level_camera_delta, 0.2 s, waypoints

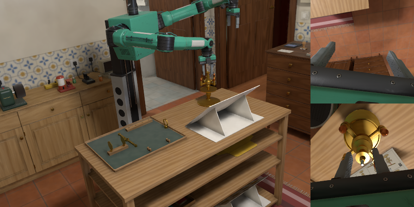R 294 680 2009, 1 100 0, 100 -1 9, 42. L 523 418 2249, 0 100 0, -28 0 96, 110. Base. Camera 902, -4 40 92, 99 10 0

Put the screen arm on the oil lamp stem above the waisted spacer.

R499475500500500500500 L500500500 B500500500
